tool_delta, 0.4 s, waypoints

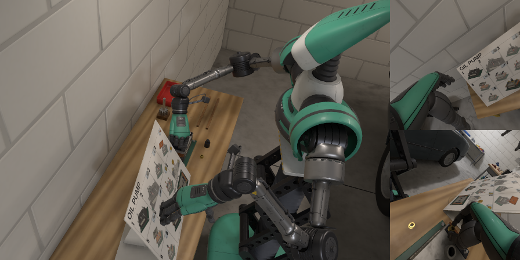R 61 1044 1056, 1 100 0, 12 0 -99, 5, tips 15 32 124, 16 59 124, 7 44 67, -10 42 60, -22 41 54. L 68 790 554, 0 100 0, 100 0 -9, 96, tips 15 12 123, 21 -106 124, 4 -106 125, -13 -107 122, -28 -104 102. Base. Camera 1132, 7 67 74, 99 -11 0

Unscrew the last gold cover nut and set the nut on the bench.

R500498500499500597499t500501500i500500500m500500500r500500500l501500500 L500501499500500500500 B500500500
